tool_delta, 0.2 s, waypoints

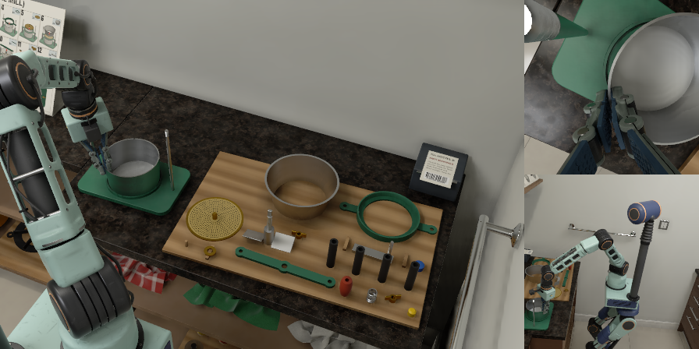R -361 1103 1121, 9 100 4, 90 -10 42, 3. Base. Camera 2013, 2 71 71, 100 -2 0

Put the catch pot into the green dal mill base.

R500500499500500500497 B500500500
